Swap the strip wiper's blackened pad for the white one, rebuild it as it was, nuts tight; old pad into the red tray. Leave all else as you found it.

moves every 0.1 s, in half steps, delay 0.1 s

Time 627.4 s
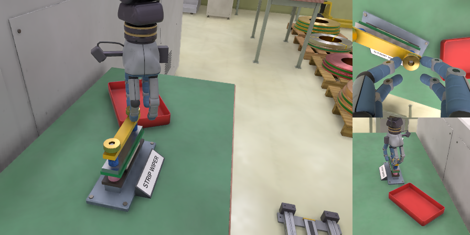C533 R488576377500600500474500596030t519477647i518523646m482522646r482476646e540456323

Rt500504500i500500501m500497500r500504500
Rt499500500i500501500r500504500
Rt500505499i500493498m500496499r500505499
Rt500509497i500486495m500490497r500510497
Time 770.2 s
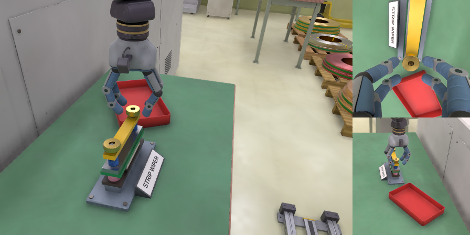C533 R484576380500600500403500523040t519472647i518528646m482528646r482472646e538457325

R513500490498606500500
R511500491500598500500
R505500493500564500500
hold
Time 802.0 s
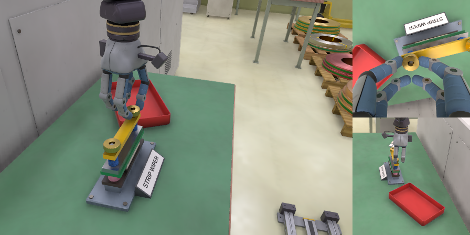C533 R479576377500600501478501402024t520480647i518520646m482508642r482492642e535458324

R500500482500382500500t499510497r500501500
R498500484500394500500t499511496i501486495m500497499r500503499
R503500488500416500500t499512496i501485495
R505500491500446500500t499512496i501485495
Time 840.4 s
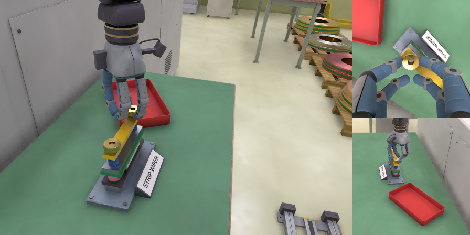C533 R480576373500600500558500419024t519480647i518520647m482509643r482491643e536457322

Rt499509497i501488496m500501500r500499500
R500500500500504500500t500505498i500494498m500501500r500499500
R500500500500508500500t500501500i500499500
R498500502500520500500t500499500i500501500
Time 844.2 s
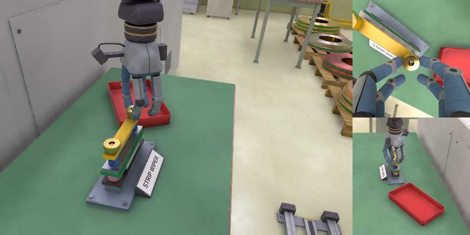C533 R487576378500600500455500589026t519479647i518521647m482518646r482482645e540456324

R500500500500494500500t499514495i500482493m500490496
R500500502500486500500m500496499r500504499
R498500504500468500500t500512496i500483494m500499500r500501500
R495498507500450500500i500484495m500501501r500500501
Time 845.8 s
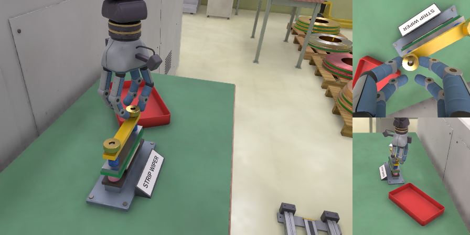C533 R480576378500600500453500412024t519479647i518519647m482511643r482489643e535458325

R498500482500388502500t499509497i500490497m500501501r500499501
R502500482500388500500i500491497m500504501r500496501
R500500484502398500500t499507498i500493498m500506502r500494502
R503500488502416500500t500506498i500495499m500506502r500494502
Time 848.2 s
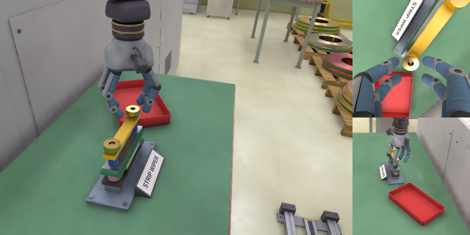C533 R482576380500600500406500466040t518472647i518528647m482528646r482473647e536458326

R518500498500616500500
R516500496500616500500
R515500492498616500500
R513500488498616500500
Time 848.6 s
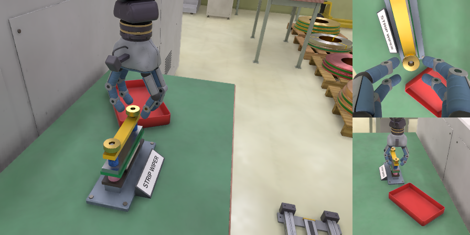C533 R486576380500600500416500554040t518472647i518528647m482528647r482472647e539457325

R510500485500616500500
R506500483500616498500
R504500483498616500500
R500500484498616500500
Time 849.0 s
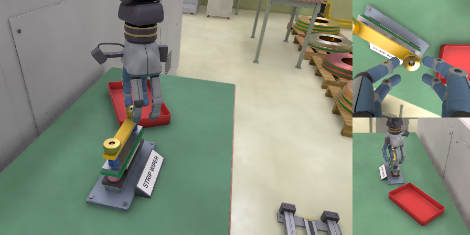C533 R487576377500600500481500598040t518472647i518528647m482528647r482472647e540455323

R498500482498616500500
R494502483500616500500
R490500485500616500500
R486500487498616500500
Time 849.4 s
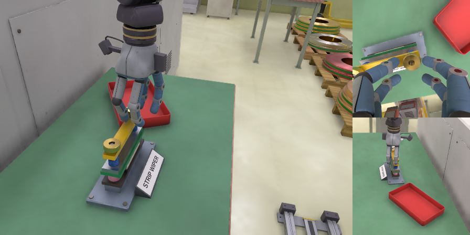C533 R487576373500600501559500581040t518472647i518528647m482528647r482472647e540455321

R485500490498616500500
R485500494498616500500
R484500498498616498500
R482500502498616498500
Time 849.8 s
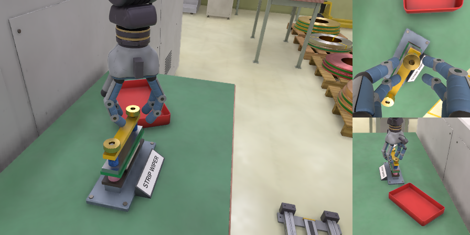C533 R484576371500600500599500513040t518472647i518528647m482528647r482472647e538455321

R482502504500616500500
R486500504500590500500
R494500503500548500500
R498500500
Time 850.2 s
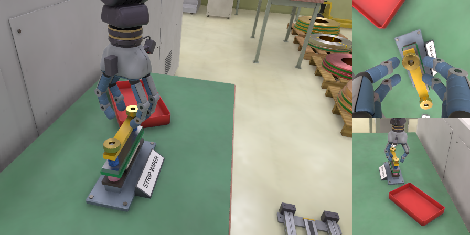C533 R481576372500600500587500450040t518472647i518528647m482528647r482472647e537456321

hold
hold
Rt500503500i500496500m500497500r500503500
Rt500505500i500495500m500495500r500507500
Ri500495500r500505500
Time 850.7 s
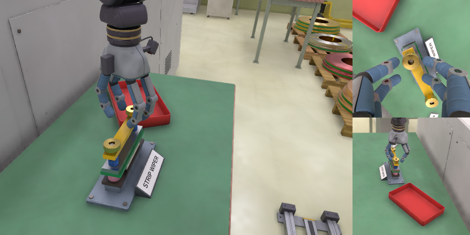C533 R481576372500600500583500445037t518474647i518526647m482527647r482473647e537456322

Rt500505500i500495500m500495500r500505500
Rt500505500i500495500m500495500r500505500
Rt500505500i500495500m500495500
Rt500504499i500494498m500495498r500505498
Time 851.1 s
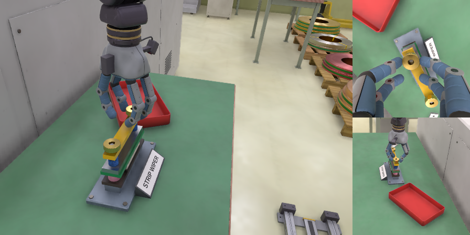C533 R481576372500600500583500445027t518479647i518522647m482521647r482480647e537456322

Rt500508497i500487495m500490496r500510496
Rt500511495i500483493m500486494r500514494
Rm500489496r500511496
R500500500500496500500t500513496i500482494m500492498r500508498
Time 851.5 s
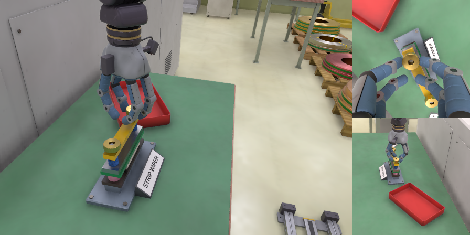C533 R481576372500600500583500445024t518480646i518520646m482510642r482491642e537456322

R502500500500486500500
R504500498500470500500
R508500497500450500500
R512500497500426500500t500509497i500486495m500501500r500499500
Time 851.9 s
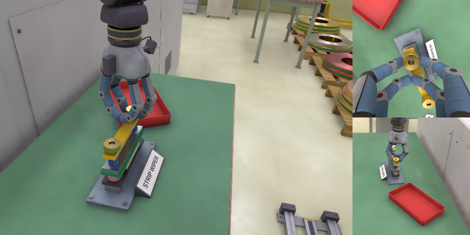C533 R481576372500600500589500453024t518480647i518520646m482507642r482494642e537456321

R516500498502402500500t500507497i500488496m500503501r500497501
R516500500502386500500t500506498i500491498m500505502r500495502
R516498502500382500500m500505502r500495502
R515498508500382500500t499507498i500489497m500502501r500498501
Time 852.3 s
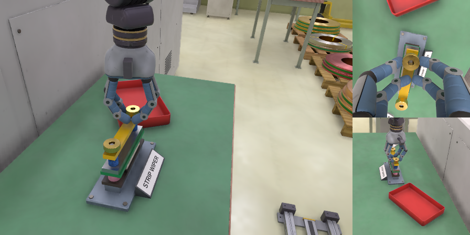C533 R484577371500600500597500525025t519480646i518521647m482510644r482490643e539455321

R515500510500382502500i500487496m500499500r500501500
R512500513502380502500m500498499r500502499
R510500515502380500500i501488496
R504500518502380500500i501489497m500501500r500499500
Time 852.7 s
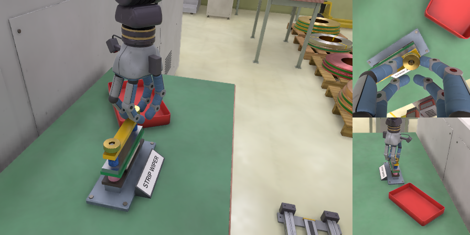C533 R487576374500600500548500588025t518480647i518521647m482510644r482490644e540455322

R502500518500382500500t500505498i501490497m500502501r500498501
R498500518500382500500i501490497
R496500517502382500500i501491497
R492500515502380500500t500506498i501490497
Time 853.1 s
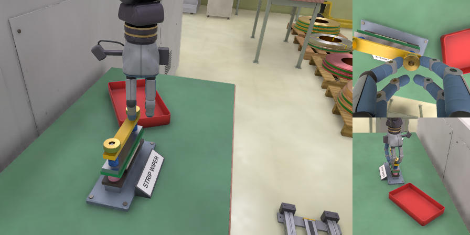C533 R487576377500600500468500595025t519480647i518521647m482512644r482489644e540456324

R489500513500380500500t499508498i501488496m500498499r500502499
R487500512500380500500i501489496m500499499r500501499
R485500508502382500500i501488496m500498499r500502499
R485498506502382502500i501488496
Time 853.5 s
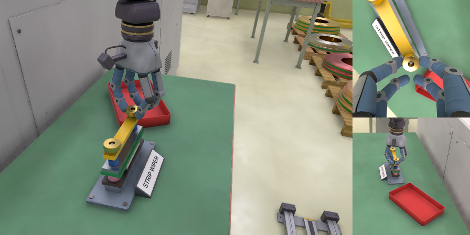C533 R485576379500600500413500549024t519480647i518520647m482511644r482490644e538457325

R482500500500382500500t500507497i501490497m500501500r500499500
R482498498502380500500i501490497m500501500r500499500
R481500496502380500500t500507498i501491498
R485500490500380502500t499509498i501489497m500499500r500501500
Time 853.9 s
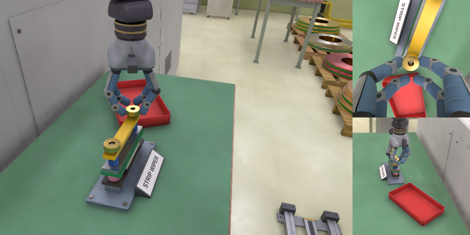C533 R482576380500600500408500460024t519479647i518520647m482511643r482489643e536458325

R485500490500382502500t499512496i501484495m500494498r500506498
R490500483502382500500i502484494
R490500485502382500500t499510496i502487495m500497499r500503499
R496500482500380500500t499508497i502490497m500503501r500497501
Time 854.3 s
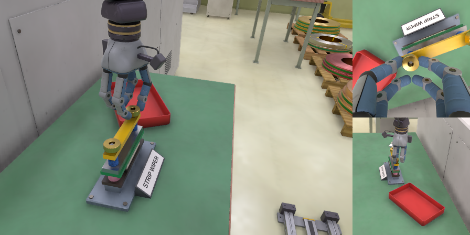C533 R479576377500600500467500405024t519479647i518519647m482507642r482493642e535458324

R500500482500380500500t499507498i502493498m500505502r500495502
R500498482502394502500t499506498i502493498m500506502r500494502
R505500487500416502500i502493498m500504501r500496501
R505500491500444500500t499507497i502491497m500501500r500499500
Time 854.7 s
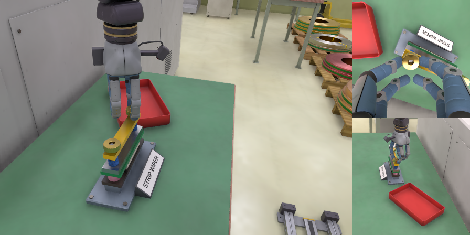C533 R479576374500600500543501410025t519479647i518520647m482512644r482488644e536457322

Rt500509497i502490497m500498499r500502499
R500500498500492500500t500510496i502487495m500495498r500505498
Rt500512496i502485494m500493497r500507497
Rt499513495i502483493m500493497r500507497
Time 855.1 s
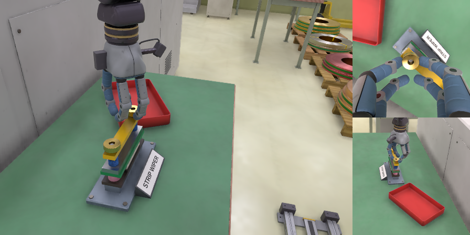C533 R480576373500600500558500419024t519479646i518520647m482511643r482489643e536457322

Ri502483494
R500498500500504500500t500507498i501491498m500499500r500501500
R500498500500510500500t501500500i500500501m500502501r500498501
R498500502500520500500t500499500i500501500
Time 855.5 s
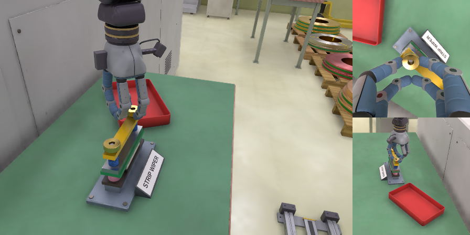C533 R480576373500600500557500418024t518479646i518520647m482507642r482493642e536457322

R498500504500534500500m500503501r500497501
R497500508500558500500t500500499i500501499
R497500512500586500500t500499500i500501500m500503500r500497500
R498500516498604498500t500496500i500505500m500506501r500494501
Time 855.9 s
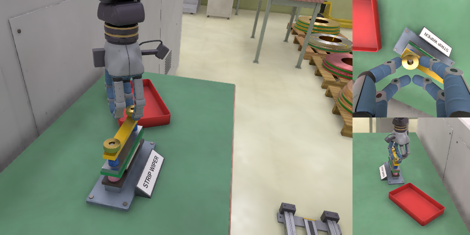C533 R479576374500600500536500407028t518477647i518521647m482510643r482491643e536457323

R500500518498610500500t500492500i500507500m500513502r500486502
R504500518500610500500t500493500i500506500m500514503r500485503
R508500515500612500500t500498500m500512503r500488503
R510502513498612498500m500508502r500493502
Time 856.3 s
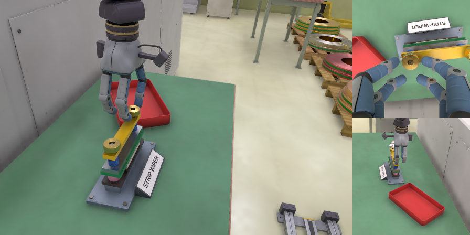C533 R479576378500600501454500411042t518470647i518527647m482522645r482478645e535458325

R513502511498612500500t500502500r500496501
R515500508500612500500
R517498506500612500500
R516500502498610500500
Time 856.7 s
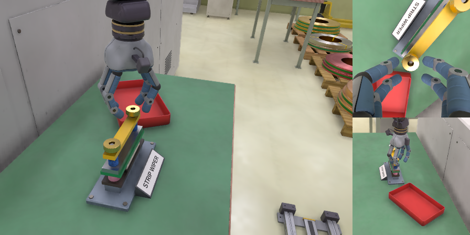C533 R482576380500600500408500461040t518472647i518528647m482527647r482473646e536458326

R516500500498610500500
R516500496498612500500
R515500494500612498500
R515500490500612498500
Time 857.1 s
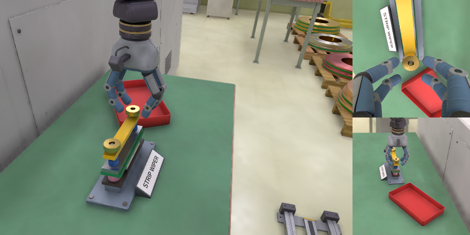C533 R485576380500600500411500546040t518472647i518528647m482527647r482473646e539457325

R511500489500612500500
R507500489500588500500
R503500494498546500500
hold
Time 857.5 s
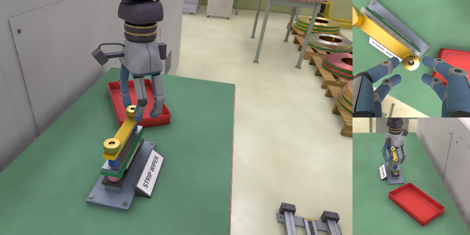C533 R487576378500600500459500591040t518472647i518528647m482527647r482473646e540456324

hold
hold
Rt500504500i500496500m500497500r500503500
Rt500507500i500495500m500495500r500505500
Rt500505500i500495500
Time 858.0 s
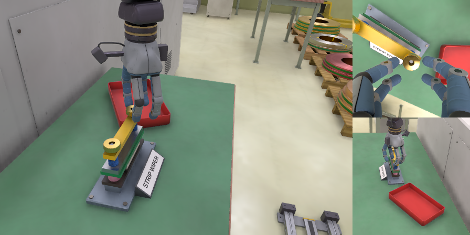C533 R487576378500600500460500592037t518474647i518527647m482526647r482474646e540456324

Rt500505500i500495500m500495500r500505500
Rt500505500i500495500m500495500r500505500
Rt500502500i500498500m500498500r500502500
Rt500504498i500493498m500494498r500505498
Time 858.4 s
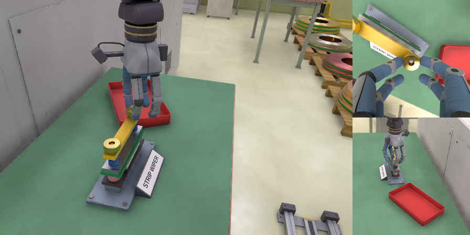C533 R487576378500600500460500592028t518479647i518522647m482521647r482479646e540456324

Rt500508496i500487495m500489496r500511496
Rt500511495i500483493m500485494r500515494
Rt500511496i500484494m500489496r500511496
R500500500500496500500t500512497i500483495m500493498r500507498
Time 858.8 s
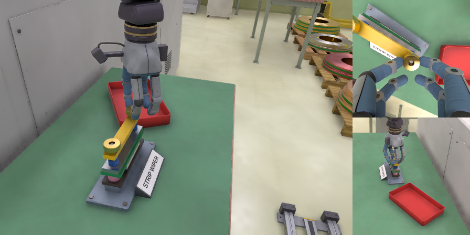C533 R487576378500600500460500592025t518480646i518521646m482509642r482491642e540456324

R500500502502486500500
R498500504502468500500
R495500507500450500500i500483494m500498499
R493500509500428500500t500509497i500485495m500501500r500499500
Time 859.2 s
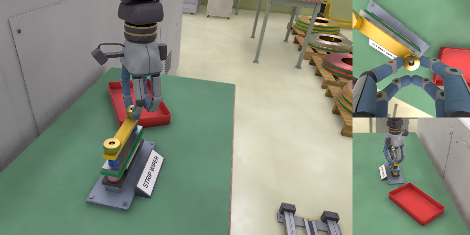C533 R487576378500600500447500585024t519481647i518521647m482507642r482493642e539456324

R489500509500404500500t500508497i500488496m500503501r500497501
R487500510500390500500t499507498i500490497m500504502r500496502
R485500508502386500500t499506498i500491497m500504502r500496502
R485500506502384502500
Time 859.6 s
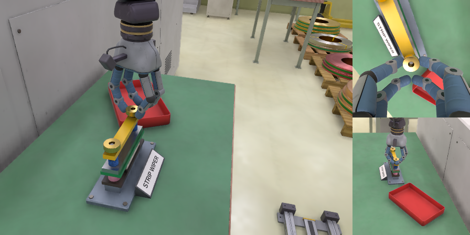C533 R485576380500600500406500534024t519480647i518520647m482510643r482490643e538457325

R482500498500384502500t499506498i500492498m500503501r500497501
R482500498500384500500i501491498m500501500r500499500
R483500494502384500500i501492498
R485498492502384502500t499508497i501490497m500498499r500502499
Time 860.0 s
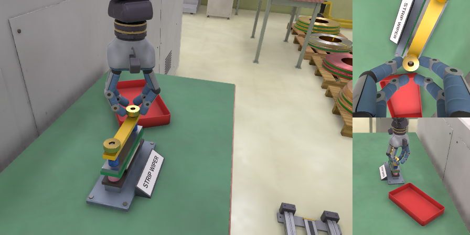C533 R482576379500600500410500456024t519480647i518520646m482512644r482488644e536458326

R487498489502386502500t499510496i501488496m500496498r500504498
R490500485500386500500t500508497i501491497m500499500r500501500
R490500485502384500500i501490497m500499500r500501500
R496500482500384500500i501491497m500501501r500499501
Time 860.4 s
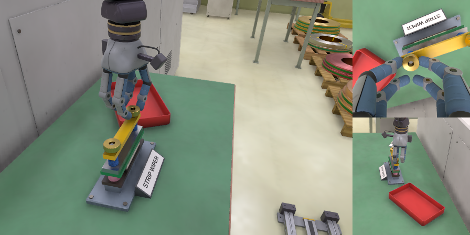C533 R479576377500600500469500405024t519479646i518520647m482510643r482490643e535458324

R500500482500384500500t499507498i501492498m500502501r500498501
R502500484500396500500t499509498i501490497m500501500r500499500
R505500487502416502500t499506498i501493497m500502500r500498500
R505500491500446502500i501493498m500502500r500498500
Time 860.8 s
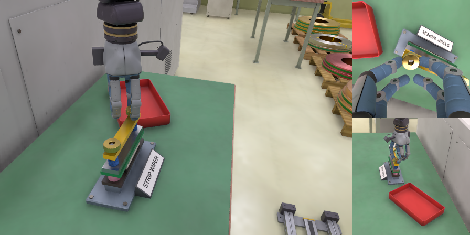C533 R479576374500600500543500410025t519479647i518520647m482511644r482489644e536457323

R502500496500474500500i501494498m500503501r500497501
Ri501494499
Ri501494498m500501500r500499500
Rt500507497i501492497m500498499r500502499
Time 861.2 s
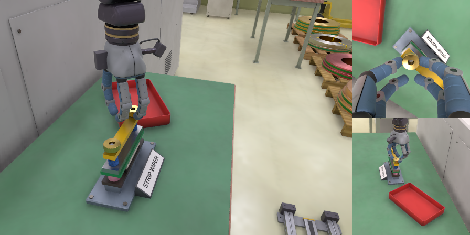C533 R480576373500600500558500419025t519479646i518520647m482514645r482486645e536457322

R500500500500504500500t500504499i501496499m500499500r500501500
R500498500500510500500t500500501i500500501m500500501r500500501
R498498502500520500500t500499500i500501500m500502500r500498500
R496500504500534500500i500501500m500502500r500498500
